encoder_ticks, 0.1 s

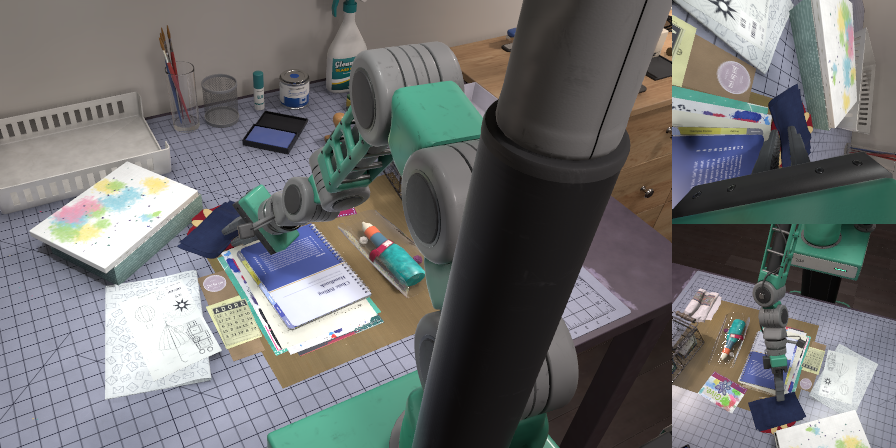R joints 8 32 38 80 -23 -10 56, 682 41 788, 65 29 -70, 60 37 71, 16. Torso joints 536. Camera -202 325 1624, 65 -37 -66, -46 -89 4
2142,2417,2485,2958,1788,1929,2686,16,536

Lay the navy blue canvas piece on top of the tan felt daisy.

2144,2403,2487,2970,1787,1930,2684,16,536
